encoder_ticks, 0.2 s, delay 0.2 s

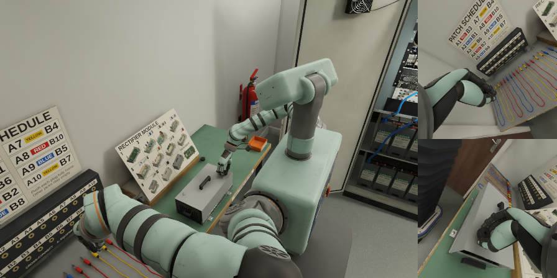R joints 39 75 -67 109 112 -43 -38, 362 -257 118, -1 -2 -100, 26 96 -2, 18, tips 12 25 104, 21 56 105, 5 56 104. L joints 49 145 -47 129 131 -50 35, 299 440 463, 0 0 -100, -99 -17 0, 0, tips 13 -35 104, 20 -41 105, 5 -41 105. Torso joints 414. Base. Camera -121 598 995, 46 -69 -57, -85 -53 -4
2495,2905,1290,3283,3324,1554,1615,18,12,25,104,21,56,105,5,56,104,2600,3696,1512,3510,3538,1474,2448,0,13,-35,104,20,-41,105,5,-41,105,414,0,0,2048

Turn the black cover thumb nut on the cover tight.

2297,2889,1461,3448,2668,1515,2534,4,16,49,94,19,44,101,5,46,100,2603,3698,1510,3509,3541,1472,2445,0,13,-39,103,20,-40,105,6,-40,105,413,0,0,2048
